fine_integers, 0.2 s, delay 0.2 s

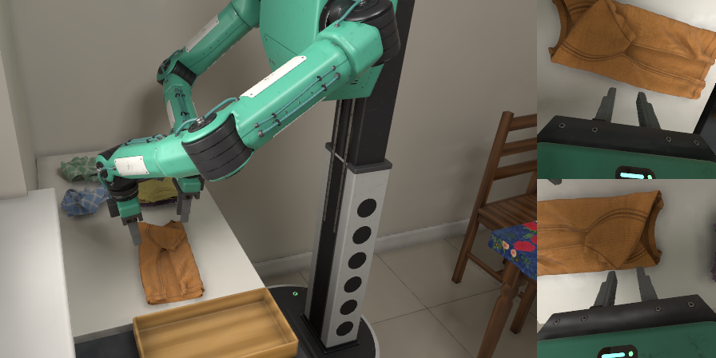R 398 -19 852, 13 4 -99, 1 -100 -4, 32. L 537 60 864, -14 1 -99, 0 100 1, 33. Base. Camera 679 1141 1633, -36 -80 -49, -92 38 7
39844,-1875,85176,-30902,-52,-2014,3178,53683,5955,86399,77,-30058,-195,3320,0,0,0

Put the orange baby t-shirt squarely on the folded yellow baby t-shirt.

40105,-5028,84809,-30759,-23,-2401,3178,52221,-2548,85477,103,-29763,-575,3320,-1,-2,-1
